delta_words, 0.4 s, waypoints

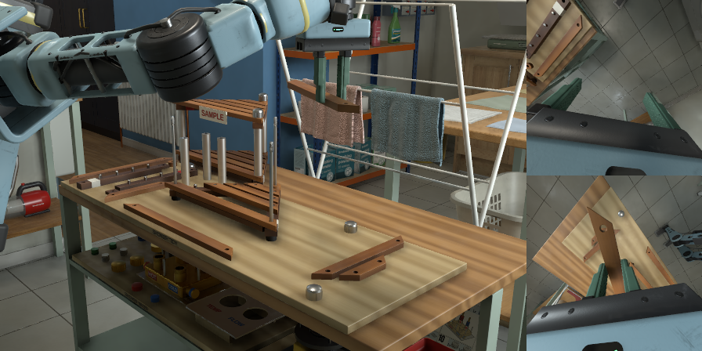R 111 172 1026, 0 100 -1, -97 0 -24, 25. L -622 237 1707, 0 100 1, -98 0 20, 110. Base. Camera 510, 0 29 96, 100 0 0

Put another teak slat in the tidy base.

R left 41 down 1 away 63 ccw 37 close 25 L right 0 B500500500
